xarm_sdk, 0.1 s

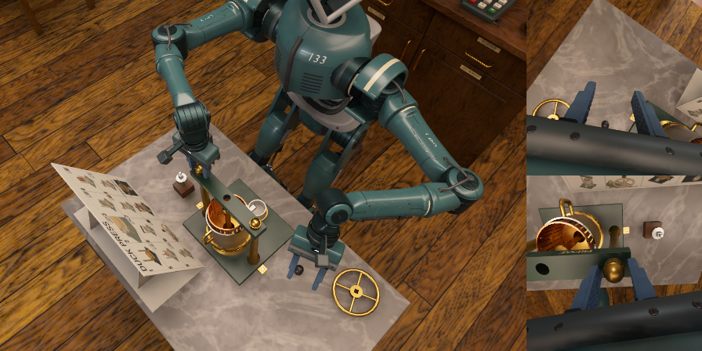R 495 18 276, 1 0 -100, 17 -99 0, 38. L 509 404 271, 47 18 -86, 36 -93 0, 50. Base. Camera 782 502 1178, -38 -34 -86, -72 70 4
right.set_servo_cartesian([495.4, 18.0, 275.6, -179.8, -0.4, 9.8])
right.set_gripper_position(294)
left.set_servo_cartesian([508.8, 403.6, 270.8, 180.0, -30.6, 21.2])
left.set_gripper_position(390)
base.move(0.0, 0.0, 0.0)

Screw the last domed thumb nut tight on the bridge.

right.set_servo_cartesian([495.4, 18.3, 275.5, -179.8, -0.4, 36.9])
left.set_servo_cartesian([508.9, 403.5, 270.8, 180.0, -30.6, 21.2])
base.move(-0.1, 0.0, 0.0)
